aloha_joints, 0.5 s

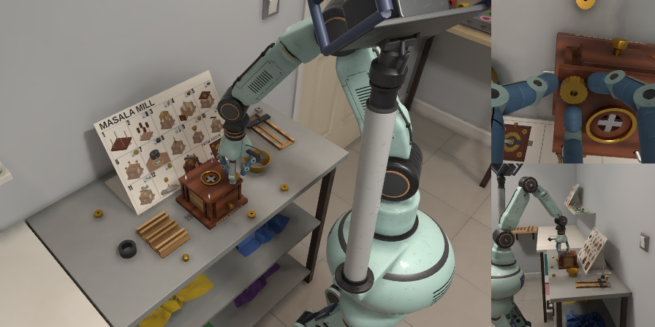R joints -24 18 120 -4 36 -40, 372 164 123, 0 0 -100, 39 92 0, 32, tips 0 -24 146, 21 12 147, -21 12 147. Torso joints 305. Base. Camera -310 814 1049, 51 -52 -68, -70 -71 2
[-0.411, 0.321, 2.096, -0.073, 0.636, -0.704, 0.22, 0.000, -0.024, 0.146, 0.021, 0.012, 0.147, -0.021, 0.012, 0.147, 0.305, 0.000, 0.000, 0.000]

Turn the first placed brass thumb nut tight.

[-0.418, 0.319, 2.103, -0.077, 0.625, -1.848, 0.22, 0.000, -0.024, 0.146, 0.021, 0.012, 0.147, -0.021, 0.012, 0.147, 0.305, 0.000, 0.000, 0.000]
